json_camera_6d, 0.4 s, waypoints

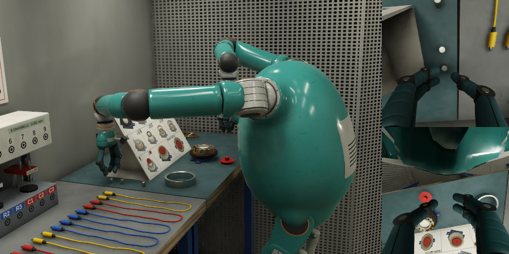R 141 -2 1691, 2 97 22, -50 21 -84, 28, tips 0 -23 146, 12 22 147, -12 22 147. L -292 153 1641, 3 97 23, -47 21 -86, 20, tips 0 19 146, 12 -17 147, -12 -18 146. Base. Camera 577, -3 -97 -24
{"right": {"position": [0.141, -0.002, 1.691], "rotation": [0.865, 0.092, -0.493, -0.500, 0.207, -0.841], "gripper": 0.028, "thumb": [0.000, -0.023, 0.146], "index": [0.012, 0.022, 0.147], "middle": [-0.012, 0.022, 0.147]}, "left": {"position": [-0.292, 0.153, 1.641], "rotation": [0.882, 0.078, -0.465, -0.470, 0.214, -0.856], "gripper": 0.020, "thumb": [0.000, 0.019, 0.146], "index": [0.012, -0.017, 0.147], "middle": [-0.012, -0.018, 0.146]}, "base": [0.000, 0.000, 0.000]}

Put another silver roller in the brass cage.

{"right": {"position": [0.141, -0.002, 1.691], "rotation": [0.865, 0.092, -0.493, -0.500, 0.206, -0.841], "gripper": 0.028, "thumb": [0.000, -0.023, 0.146], "index": [0.012, 0.022, 0.147], "middle": [-0.012, 0.022, 0.147]}, "left": {"position": [-0.291, 0.155, 1.644], "rotation": [0.882, 0.082, -0.465, -0.471, 0.214, -0.856], "gripper": 0.020, "thumb": [0.000, 0.019, 0.146], "index": [0.012, -0.018, 0.147], "middle": [-0.012, -0.018, 0.146]}, "base": [0.000, 0.000, 0.000]}
